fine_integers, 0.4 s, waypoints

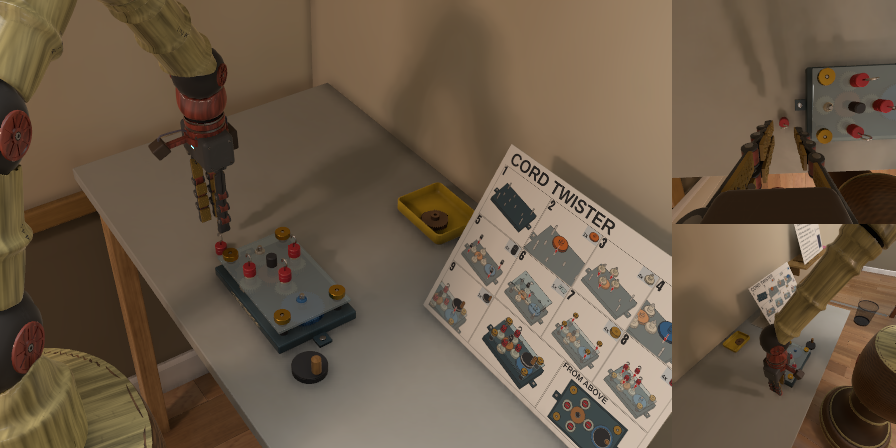R 447 385 84, 1 0 -100, 5 -100 0, 32. Base. Camera 42 -740 1034, 38 67 -64, 87 -50 -1
44706,38518,8400,31384,739,119,3229,0,0,0

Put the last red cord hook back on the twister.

44759,38548,2455,31462,741,154,3229,7,10,1
